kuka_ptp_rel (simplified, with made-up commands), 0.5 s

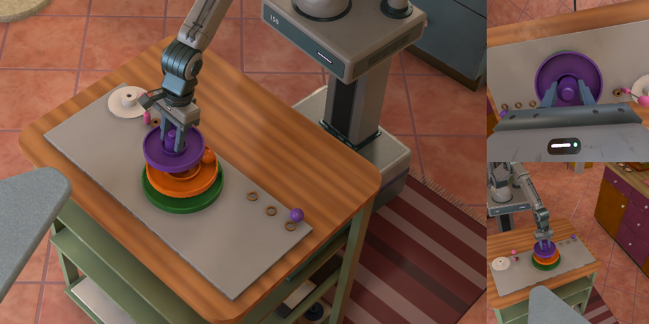R joints -14 44 1 80 -3 44 14, 701 137 162, 20 4 -98, 4 -100 -3, 39. Torso joints 528. Camera 1395 1144 1577, -43 -47 -77, -76 65 3

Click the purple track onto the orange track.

PTP_REL {A1 -0.71, A2 -0.10, A3 -0.37, A4 1.02, A5 -0.28, A6 -1.05, A7 0.68}
GRIP(0.0)
